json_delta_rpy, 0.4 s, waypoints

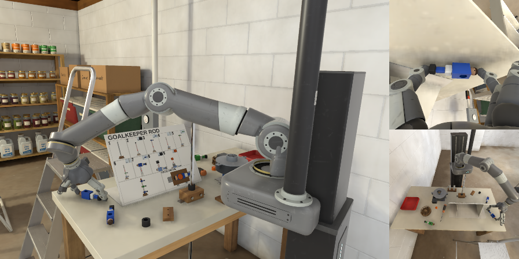R 735 249 26, 16 -43 -89, 95 32 2, 113, tips 0 -70 176, 30 125 157, 0 66 178, -30 125 157. Base. Camera -259 818 546, 60 -77 -22, -78 -62 2

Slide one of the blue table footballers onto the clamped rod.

{"arm": {"grip": 0.61, "thumb": {"thumb_x": 0.0, "thumb_y": 16.4, "thumb_z": 1.1}, "index": {"index_x": 0.0, "index_y": -6.0, "index_z": 5.0}, "middle": {"middle_x": 0.0, "middle_y": -31.1, "middle_z": -1.1}, "ring": {"ring_x": 0.0, "ring_y": -6.0, "ring_z": 5.0}}, "base": {"forward": -0.1, "left": 0.0, "turn_left": 0.0}}
